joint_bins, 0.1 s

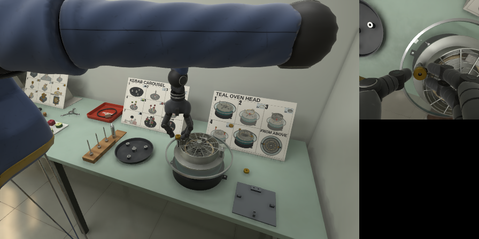R joints 93 70 -110 127 -76 -9 -143, 534 -417 189, -1 0 -100, 33 -94 0, 27, tips 0 -25 177, 15 24 178, -15 23 178. Torso joints 918. Base. Camera -155 -699 725, 79 31 -53, 37 -93 0

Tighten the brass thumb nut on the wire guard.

130 127 125 128 128 128 108 44 128 128 128 128 128 128 128 128 128 128 128 128 128
